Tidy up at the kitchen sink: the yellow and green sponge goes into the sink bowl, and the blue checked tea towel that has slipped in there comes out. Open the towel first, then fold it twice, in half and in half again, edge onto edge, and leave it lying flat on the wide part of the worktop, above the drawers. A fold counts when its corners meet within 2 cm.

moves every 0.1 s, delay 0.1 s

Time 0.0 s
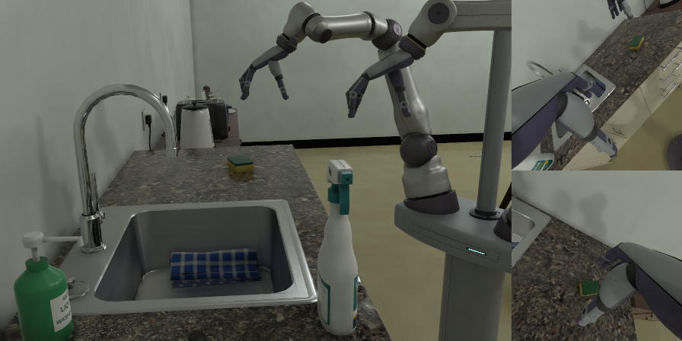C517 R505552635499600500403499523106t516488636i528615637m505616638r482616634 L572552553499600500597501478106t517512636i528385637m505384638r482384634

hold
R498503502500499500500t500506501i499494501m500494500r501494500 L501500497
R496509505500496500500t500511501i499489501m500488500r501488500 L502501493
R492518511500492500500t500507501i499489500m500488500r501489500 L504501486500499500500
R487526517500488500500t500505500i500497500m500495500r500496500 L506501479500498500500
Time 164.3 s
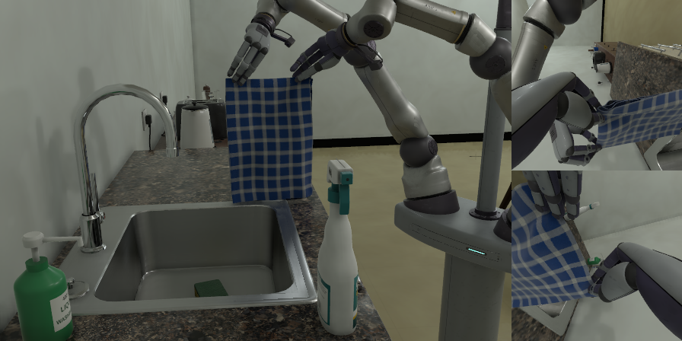C517 R489533574444581484512489401000t517541637i523558639m505556640r488553634 L528533574421560510494507400000t515458638i523442638m506445639r488448634

hold
hold
hold
hold
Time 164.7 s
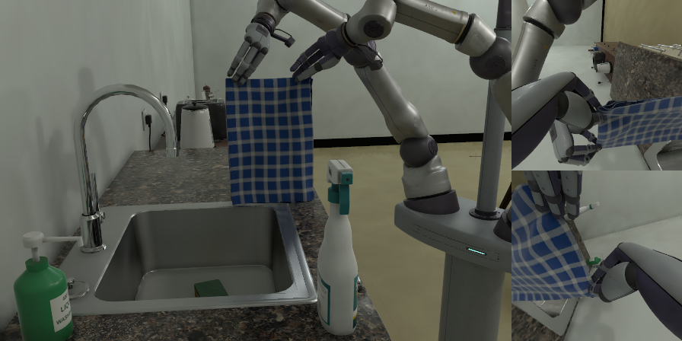C517 R489533574444581484512489401000t517541637i523558639m505556640r488553634 L528533574421560510494507400000t515458638i523442638m505445639r488448634

hold
hold
hold
hold
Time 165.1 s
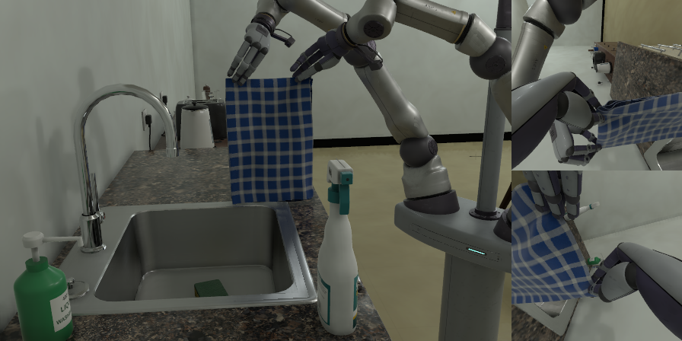C517 R489533574444581484512489401000t517541637i523558639m505556640r488553634 L528533574421560510494507400000t515458638i523442638m505445639r488448634

hold
hold
hold
hold
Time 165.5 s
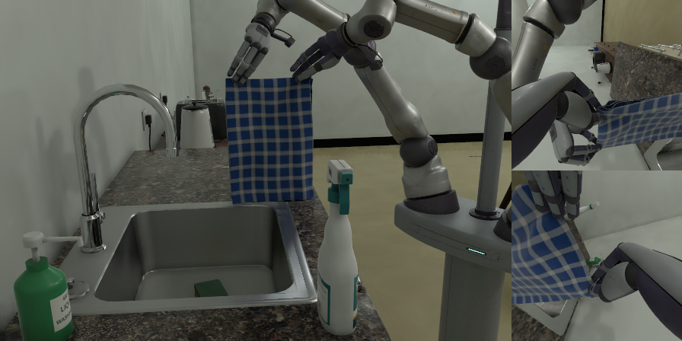C517 R489533574444581484512489401000t517541637i523558639m505556640r488553634 L528533574421560510494507400000t515458638i523442638m506445639r488448634

hold
hold
hold
hold
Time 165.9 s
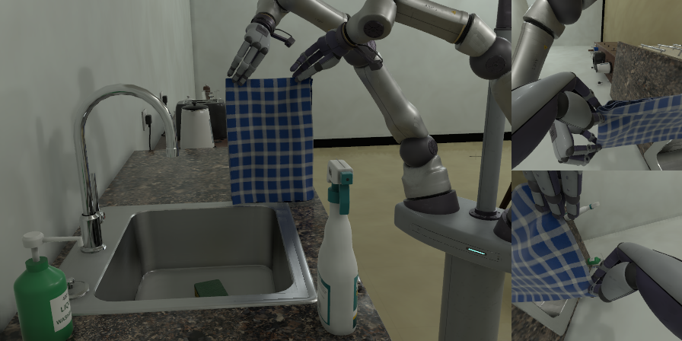C517 R489533574444581484512489401000t517541637i523558639m506556640r488553634 L528533574421560510494507400000t515458638i523442638m506445639r488448634

hold
hold
hold
hold
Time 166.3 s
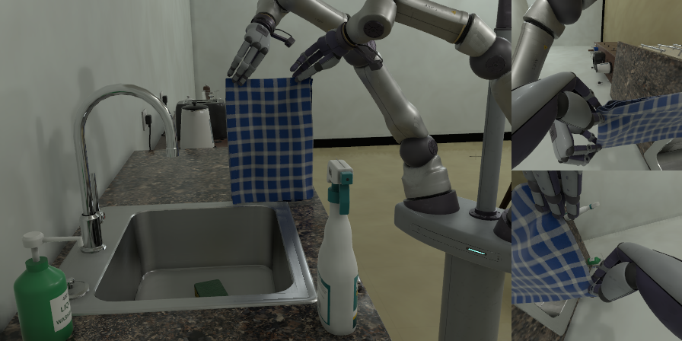C517 R489533574444581484512489401000t517541637i523558639m505556640r488553634 L528533574421560510494507400000t515458638i523442638m505445639r488448634

hold
hold
hold
hold
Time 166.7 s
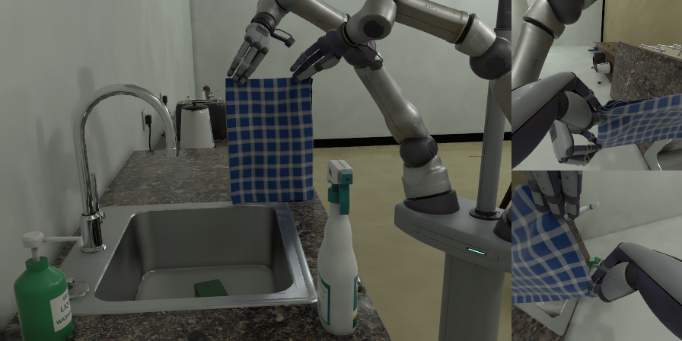C517 R489533574444581484512489401000t517541637i523558639m506556640r488553634 L528533574421560510494507400000t515458638i523442638m506445639r488448634

hold
R500502502 L500501502
R499503506500500499500 L499503506500500499500
R498504513500500498500 L499505513500500498500
R497506519500500497500 L498507518500500498500
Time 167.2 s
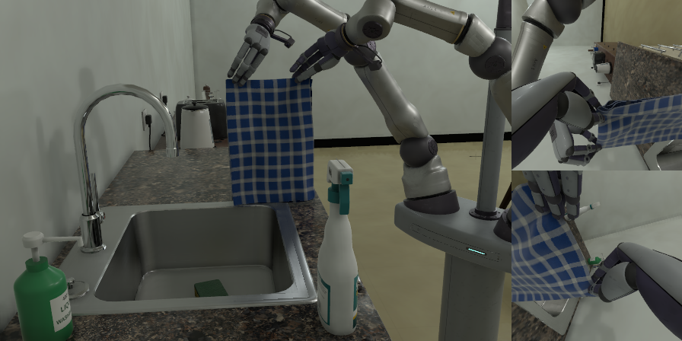C517 R489534577445582484512489401000t517541637i523558639m506556640r488553634 L527534577421561510494508400000t515458638i523442638m506445639r488448634

R498506525500500497500 L498506525500500498500
R497506529500500497500 L497506530500500498500
R497506532500500497500 L498506533
R497507534500500498500 L498508533500500499500
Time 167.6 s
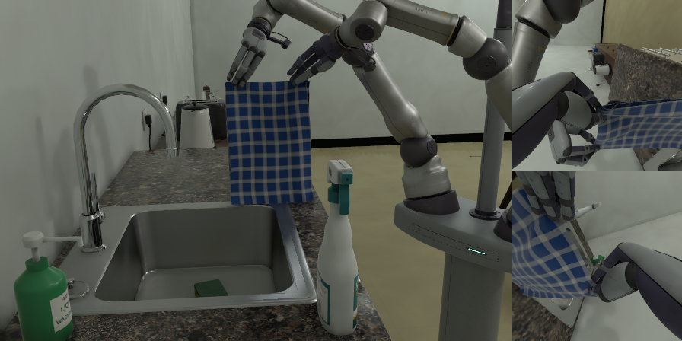C517 R488536587448584484511488401000t517541637i523558639m505556640r488553634 L526536587423563510494508400000t515458638i523442638m505445639r488448634

R497510535500501497500 L498510535500500498500
R497514535501501496500 L497514535500500498500
R497518536501500495500 L497517536500500498500
R497520535500500495500 L497520535500500498500
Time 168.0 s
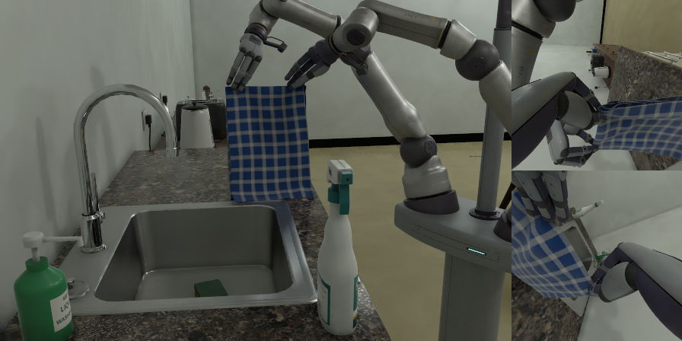C517 R487543604453587484510488401000t517541637i523558639m505556640r488553634 L525543604425565509494508400000t515458638i523442638m506445639r488448634

R496522533500500495500 L497521533500500497500
R497520528501500495500 L498520527501500497500
R497517520501500496500 L498516521501500498500
R498511512500500497500 L499511512500500499500
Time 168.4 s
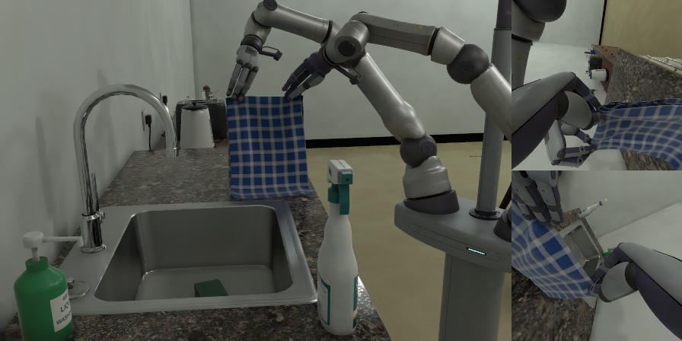C517 R486551616459590485509487401000t517541637i523558639m506556640r488553634 L525551616428568510495509401000t515458638i523442638m506445639r488448634

R500505506 L500506506
hold
hold
hold
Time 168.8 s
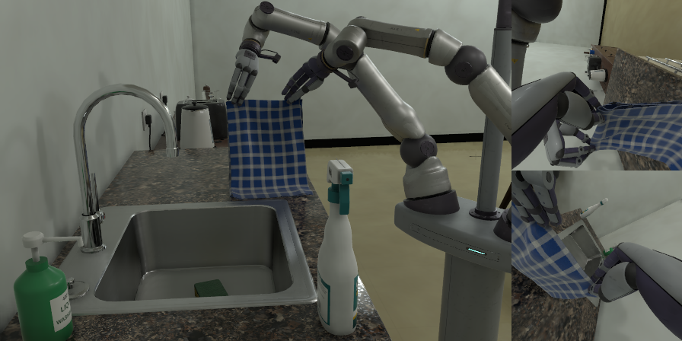C517 R486553618460590484509487401000t517541637i523558639m505556640r488553634 L524553618428569510495508400000t515458638i523442638m506445639r488448634

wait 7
R500501501
R499505505 L500504504
R499510510500500499500 L500510510500500499500
R499518518500500498500 L499520519
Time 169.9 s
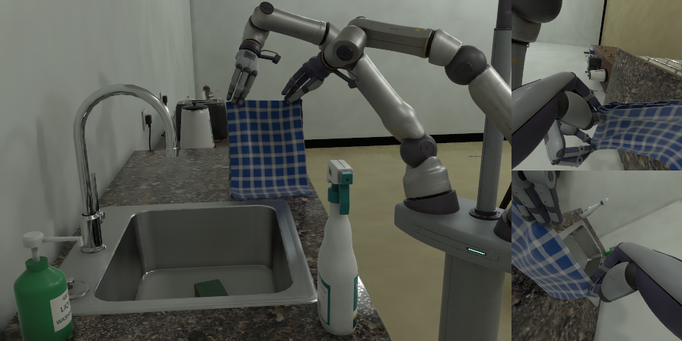C517 R486554619460590485509487401000t517541637i523558639m506556640r488553634 L524553619428569510495508400000t515458638i523442638m505445639r488448634

R498526525500500497500 L498527525500500499500
R498531530500500497500 L498531529500500498500
R498534532500500497500 L499533531
R498534532500500497500 L499534532500500499500
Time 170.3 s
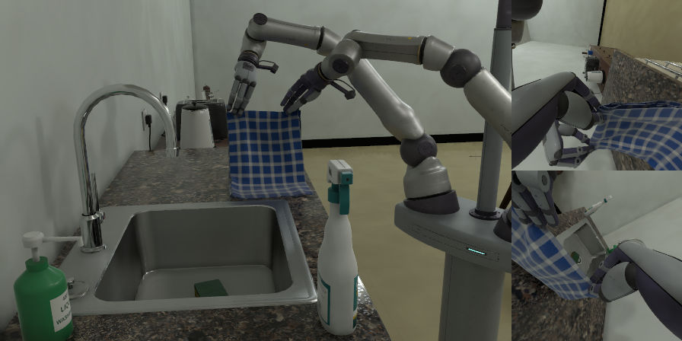C517 R485564628463592484509487401000t517541637i523558639m506556640r488553634 L524564629429570510495509400000t515458638i523442638m505445639r488448634

R498534531 L498534531
R498534530500500498500 L499534530
R498533528499499499500 L499534528
R499534527 L499533527
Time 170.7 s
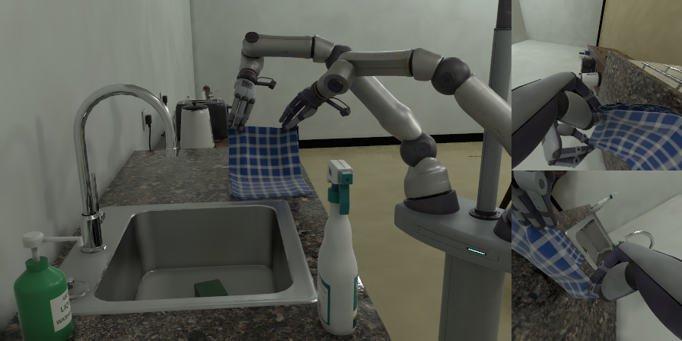C517 R485579642466593484508486401000t517541637i523558639m505556640r488553634 L523579642430571510495509400000t515458638i523442638m505445639r488448634

R499533527499500500500 L499533527
R499531526498500500500 L500530526
R499529524498499501500 L499529523
R499526521498499502500 L500526521
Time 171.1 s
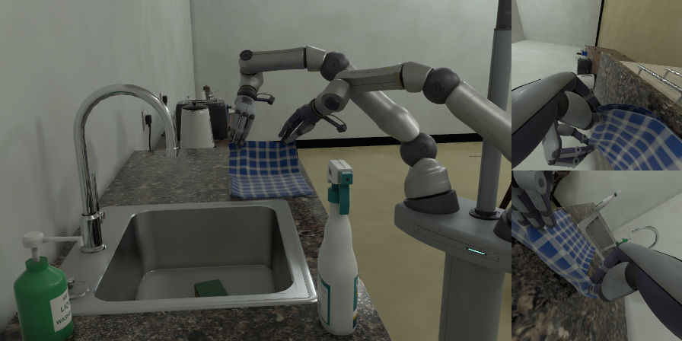C517 R484593654467592481509484402000t517541637i523558639m505556640r488553634 L523593654430571510495509400000t515458638i523442638m505445639r488448634

R500523520497499502500 L500524519500500501500
R500520519497499501500 L500520518
R500516518497499502500 L500516518501501502500
R500512517497499502500 L501511517502502502500
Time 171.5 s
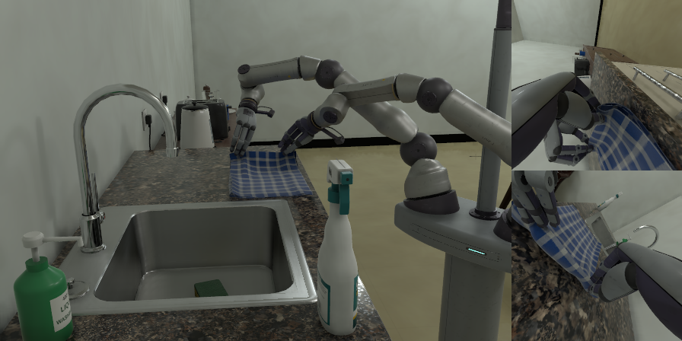C517 R484603662465591477511480403000t517541637i523558639m505556640r488553634 L523603662430570509495508400000t515458638i523442638m505445639r488448634

R501508518497499502500 L501508516502502502500
R500506516498499503500 L500505515
R500504515498499503500 L500504514501502501500
R500503511 L500503511502502502500
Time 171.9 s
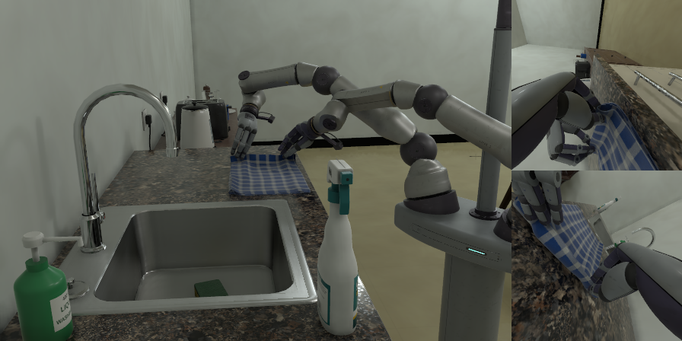C517 R484607670461588473514476404000t517541637i523558639m506556640r488553634 L523607670428568513492510401000t515458638i523442638m505445639r488448634

R500502507499500501500 L500503507
hold
hold
hold
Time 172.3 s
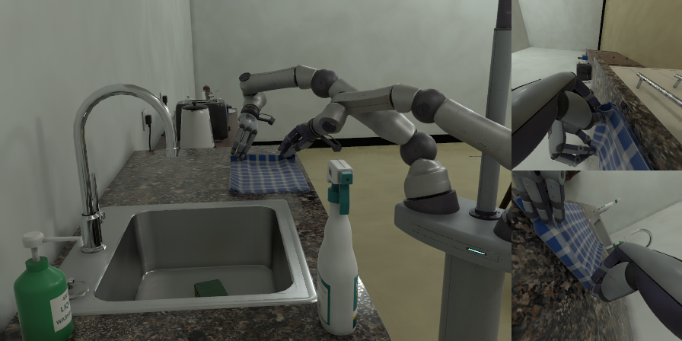C517 R484608673460587471515475404000t517541637i523558639m505556640r488553634 L523608673427567515491512401000t515458638i523442638m505445639r488448634

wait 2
Rt501512495i500494497m500498497r499506501 Lt502486495i500505498m500501497r499494501
Rt500494499i501511500m500514499r499515501 Lt501505499i501489500m500488500r499485501
Rt499479500i502524500m500530501r498525501 Lt501522500i502477500m500473499r497467502
Rt499475501i502522500m500523500r498525499 Lt501527500i502480500r498477499
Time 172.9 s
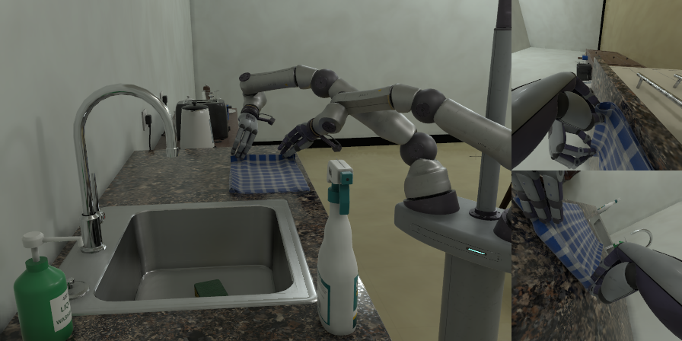C517 R484608673460587471515475404018t517535636i524569639m505570639r487568635 L523608673427567515491512401015t516464637i524431639m505432639r487431636

Ri502517499m500513498 Lt500520500i502483499m500487498r499488498
Rt500493500m500505498r499509499 Lt500508499m500492499r499494498
Lt500502500i500496500
Li500499500
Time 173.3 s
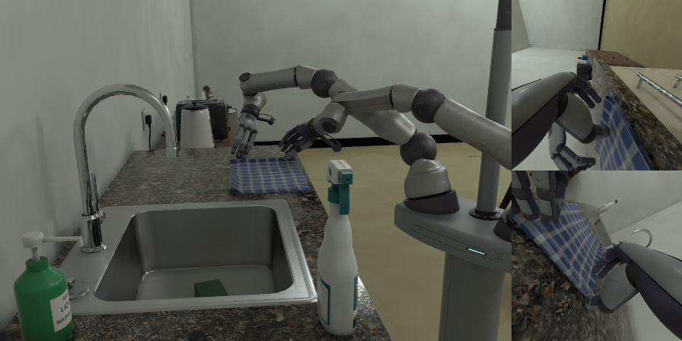C517 R484608673460587471515475404051t516517637i526585638m505584638r485585634 L523608673427567515491512401050t517483637i526415638m506416638r485416634

hold
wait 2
R501495501 L501495499
R502490503 L503490497
R504482507500501499500 L505485490
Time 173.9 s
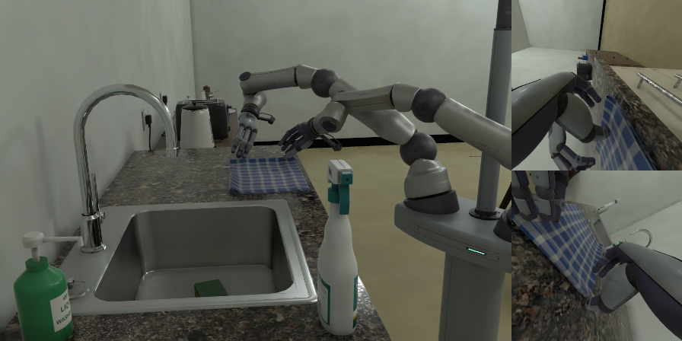C517 R485607673460587471515475404052t516517637i526586638m506586638r485586634 L523607673427567515491512401052t516483637i526415638m506414638r485414634

R506477512500503498500 L506484481499499499500
R510474518500507495500 L507486468499499498500
R513475523501510493500 L508491458499499498500
R515477526501512492500 L507494451498498497500
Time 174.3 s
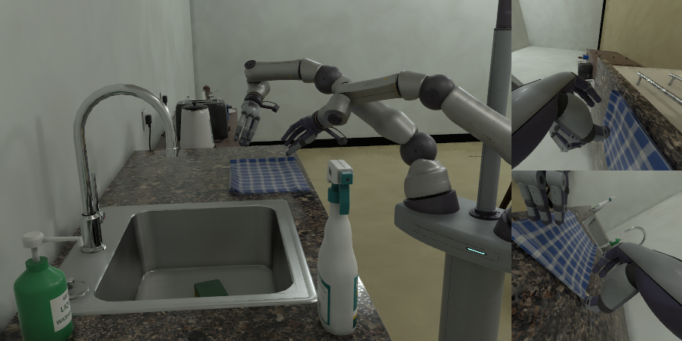C517 R489595681464590475504475403052t516517637i526586638m505586638r485586634 L526600659428568513492511401052t516483637i526414638m506414638r485414634

R516478528501513492500 L508496449498498497500
R518479528501514491500 L507498448498498497500
R520481527501514491500 L506498448499498497500
R522484527501515492500 L504500451499498498500
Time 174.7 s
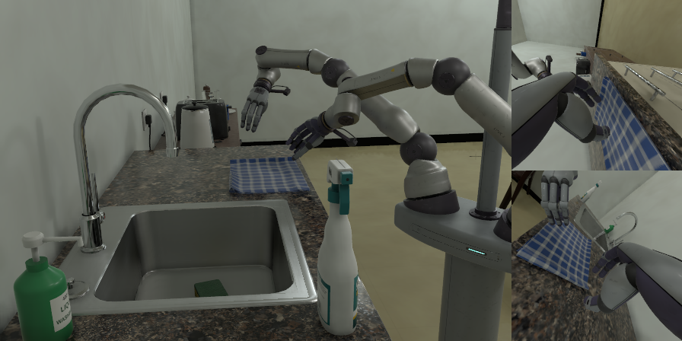C517 R497586693471594483481477405052t516517637i526586638m505586638r485586634 L529599637430571510495509401052t516483637i526414638m506414638r485414634

R525485527501516492500 L503501451499498498500
R527486527501516492500 L502502452499498498500
R526487526501516492500 L502502452499498498500
R525488525501516492500 L502502454499498498500
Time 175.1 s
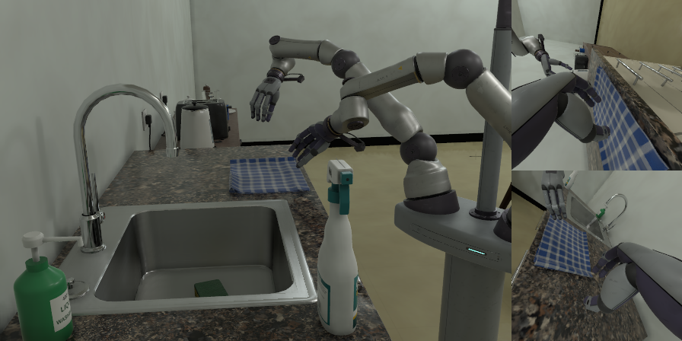C517 R508581704478597489459481411052t516517637i526586638m505586638r485586634 L530600618431572507498509400052t516483637i526414638m506414638r485414634

R523489523501514492500 L501501458499498498500
R518491518501511494500 L501501468499498499500
R511494511501507496500 L501501480
R505498505 L500500490500499499500
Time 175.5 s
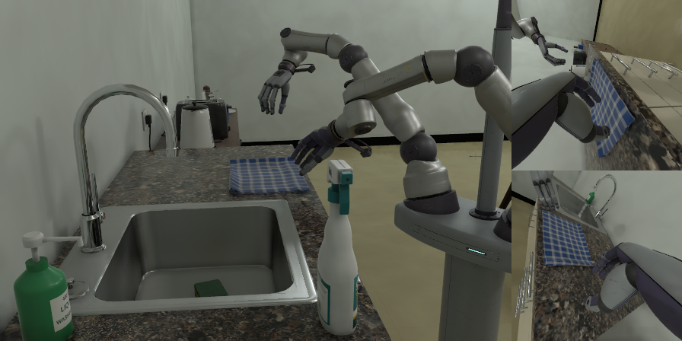C517 R517577712486599493441486420052t516517637i526586638m505586638r485586634 L531600602432573505501508400052t516483637i526414638m506414638r485414634

R501499502500501500500
R500500501 L500500500
hold
R499501498t500498500i500502500m500502500r500502500 L501500500t500502500i500498500m500498500r500498500
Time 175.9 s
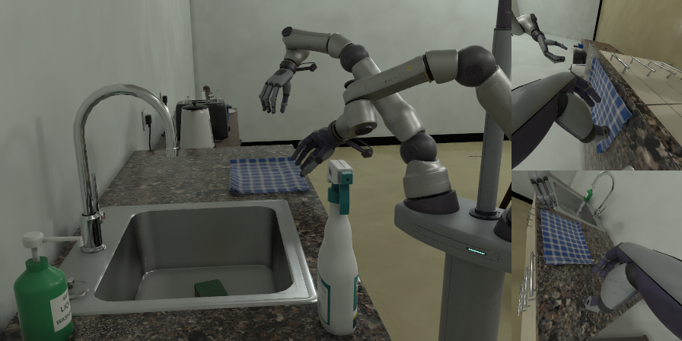C517 R518576713487599494439487422052t516517637i526586638m505586638r485586634 L531600601433574505501508400052t516483637i526414638m506414638r485414634

R498504493501502499500t500492500i501507500m500508500r499508500 L504498499501499499500t500508500i501492500m500492500r499492500
R495509487501506498500t500487500i501512500m500513500r499513500 L508495497502497497500t500513500i501487500m500487500r499487500
R490515476501510497500t500484500i501516500m500516500r499516500 L515490493503495494500t500516500i502484500m500484500r499484500
R486521467501514496500t500483500i502517500m500517500r499515500 L521487491505494493500t500517500i502483500m500483500r499485500
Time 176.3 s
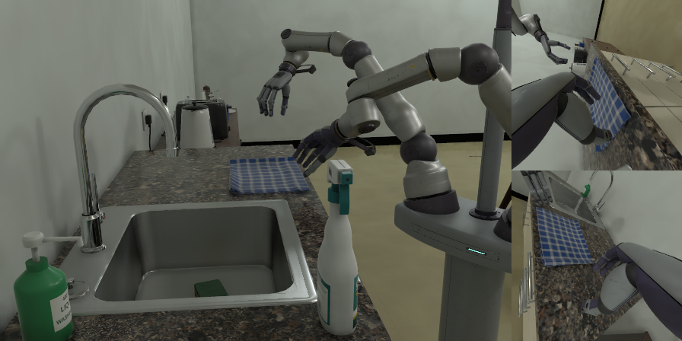C517 R516579709488599495434489425071t516508637i527595638m505596638r484596634 L533599600435576504505510401072t516493637i527404638m505404638r484403634

R485524462501516495500i501511500r499511500 L523485489505493492500t500517499i501484500m500483500r499487500
R485525461501516495500 L523485487505493491500r499491500
R485525461501516495500 L522484485505493491500r499493500
R486525462501516496500 L520484483504493492500i500499500
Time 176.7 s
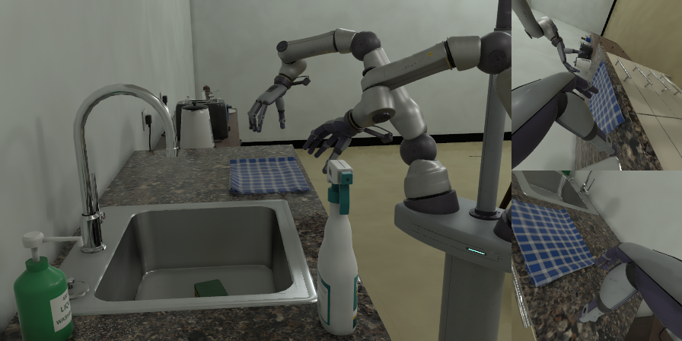C517 R509590693495600498418495443100t516493637i528609638m506610638r483609634 L544593594444583504516516403106t516511636i528386638m505385638r483388634

R487525464501515498500 L519484482503493492500i500499500
R489523465501515499500 L518485482503493492500r500499500
R491522468500514500500 L515487485503494493500
R493521473500511500500 L512490488502495495500
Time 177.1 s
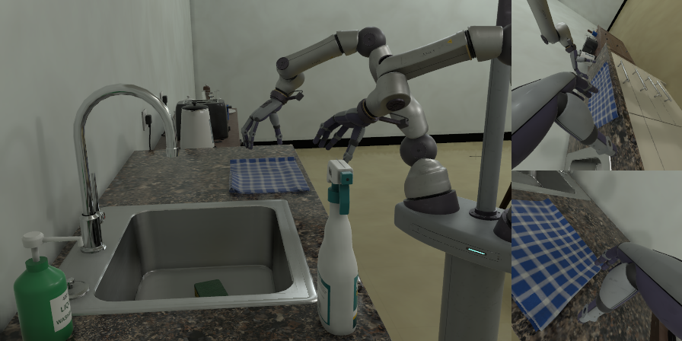C517 R504600678499600499407499463100t516493637i528609638m505610638r483610634 L552586587454589504528519406106t516512635i528385637m505384638r482384634

R495519481500508500500 L507494493501497497500
R497514489500504501500 L503498497
R499512496 L501500500500500499500
R500511499 L500500500
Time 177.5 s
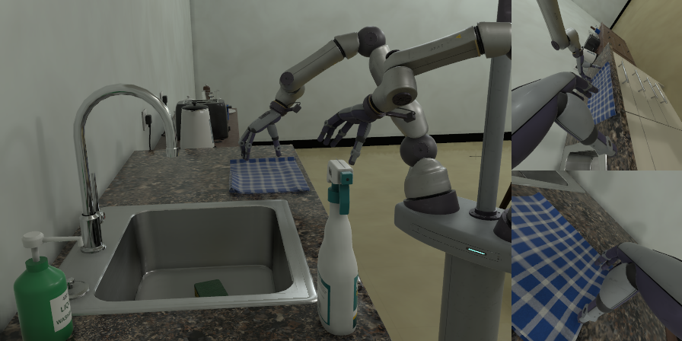C517 R502608671498600499404498472100t516493637i528609638m505610638r483610634 L555584584457590504532519407106t516512635i528385637m506384638r482384634

R500511500
R500509501
R500507501500501500500
R500506500
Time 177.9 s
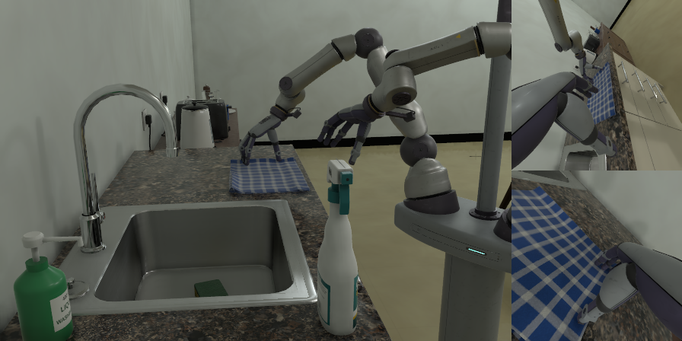C517 R502612671498600499404498472101t516492637i528609638m506610638r483610634 L555584584458591504532519407106t516512635i528385637m505384638r482384634

R500504499500500500500t501501500
hold
Rt501502500
Rr500501499
hold
R500503500
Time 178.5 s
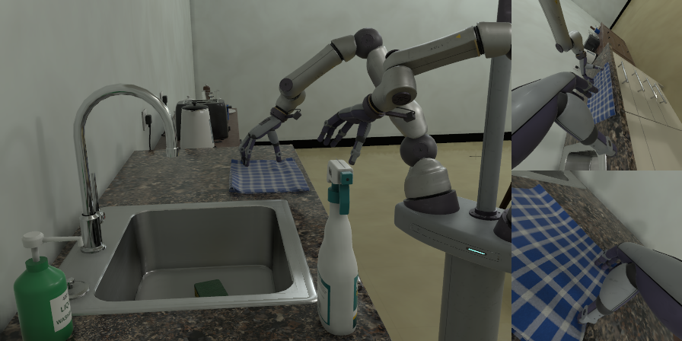C517 R502613671498600500404498473101t516492636i528609638m505610638r483610634 L555584584458591503532519407106t516512635i528385637m505384638r482384634

R499503502t501502501r500501500
R497503506
R494503510t500503501
R492504515
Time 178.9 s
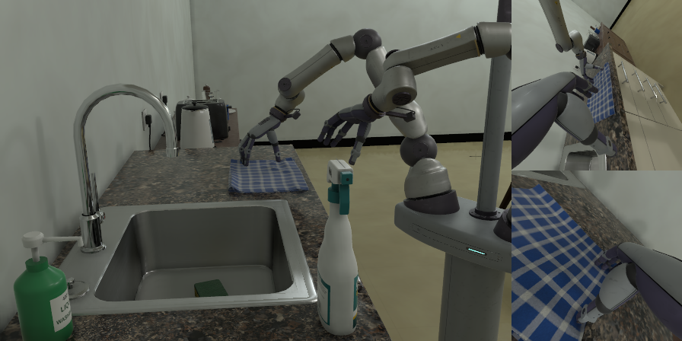C517 R501613673498600500404498473101t518492637i528609638m506610638r483610633 L555584584458591504532519407106t516512635i528385637m506384638r482384634

R491504518m500499500
R490504519t498503500
R489504520
R489504520r500500501
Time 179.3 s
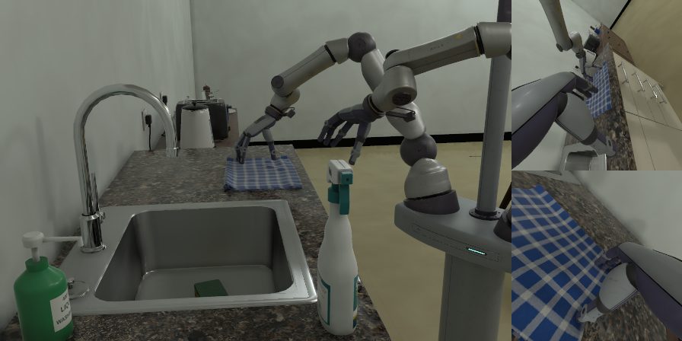C517 R497613680498600500404498473100t518493637i528609638m506610638r483611633 L555584584458590504532519407106t516512635i528385637m505384638r482384634

R490504520t498503501
R490504519t497502501
R491504519
R493504515i500500499r500499500
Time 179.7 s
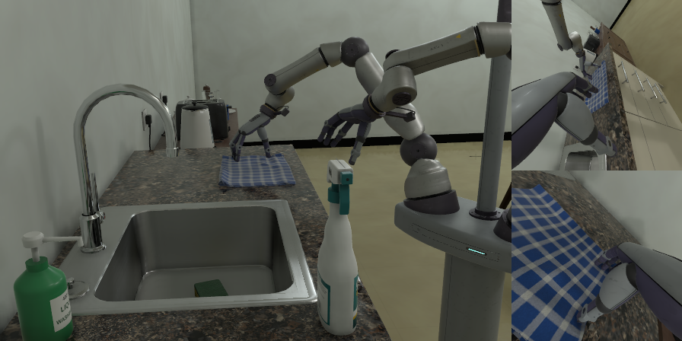C517 R493613689498600499404498473100t517493637i528609638m505610638r483610634 L555584584458590504532519407106t516512635i528385637m505384638r482384634

R495504510
R497504505t498503500
Rr500500499
Ri500500501
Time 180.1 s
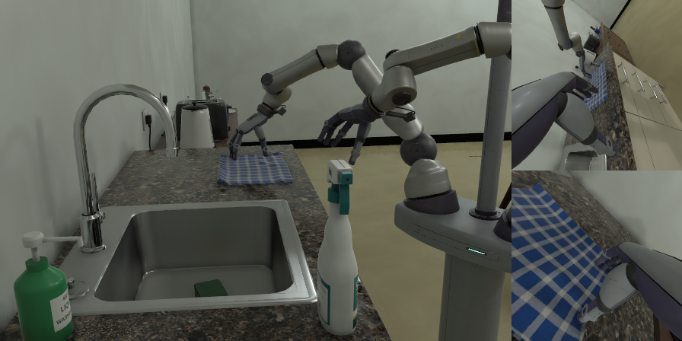C517 R491613692498600500404498473100t517493637i528609637m506609638r483610634 L555584584458590504532519407106t516512635i528385637m506384638r482384634

Rt498503500
Rm500501500
R500503500
R500500500
R500495501
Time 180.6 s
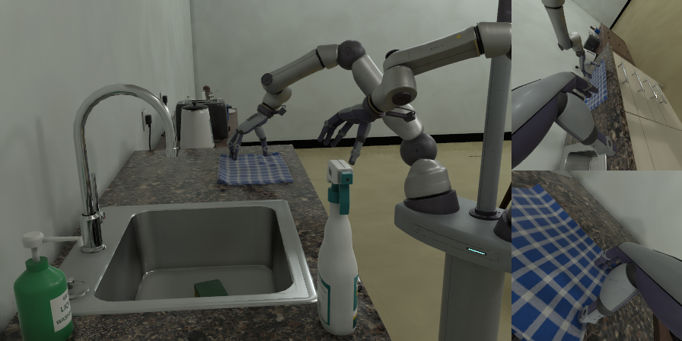C517 R491613692498600500404498473100t516493636i528609638m506610638r483610633 L555584584458591504532519407106t516512635i528385637m506384638r482384634

R502486501
R505478503500499500500t501501501
R513474508500497500500t501498500
R523473513500495500500t502498500
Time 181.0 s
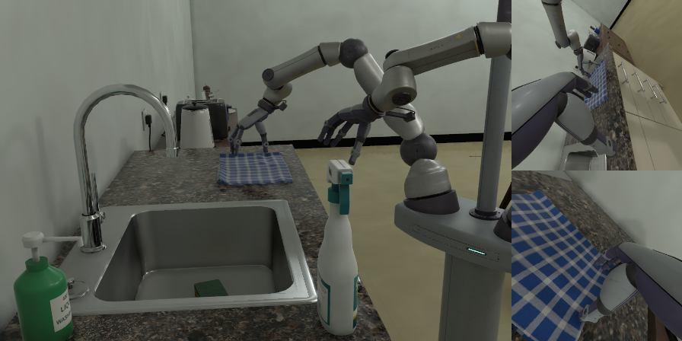C517 R492607692498600500404498472098t515495637i528609638m505610638r483610633 L555584584458591503532519407106t516512635i528385637m506384638r482384634

R531472517500494500500
R534472519500493499500
R536472520500493499500
R536472520500493499500
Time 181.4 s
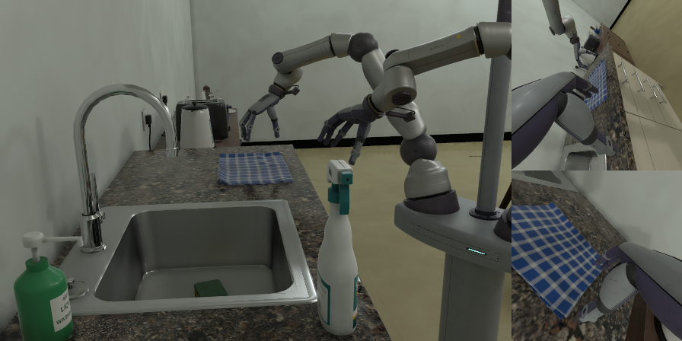C517 R505595699498600500407499464099t517494637i528609638m505610638r483610633 L555584584458591504532519407106t516512635i528385637m506384638r482384634

R536472520500493499500
R536473520499493499500
R535473520499493499500
R533474519500493499500
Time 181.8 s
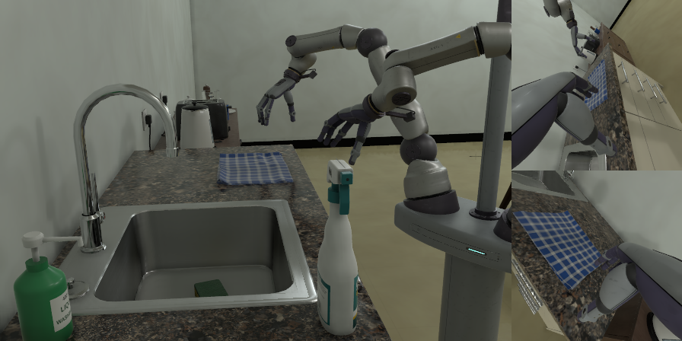C517 R521583707499600500411499454099t517494637i528609638m505610638r483610633 L555584584458591504532519407106t516512635i528385637m505384638r482384634

R526480514500495499500
R517488509500497499500
R508494505500498499500
hold
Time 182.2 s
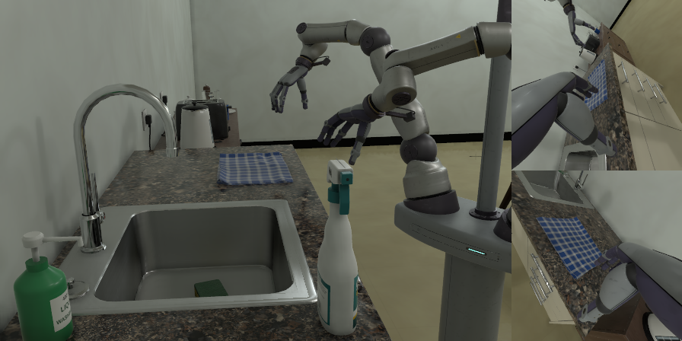C517 R532574714500600500415500447099t517494637i528609638m506610638r483610633 L555584584458591504532519407106t516512635i528385637m506384638r482384634

hold
hold
hold
hold
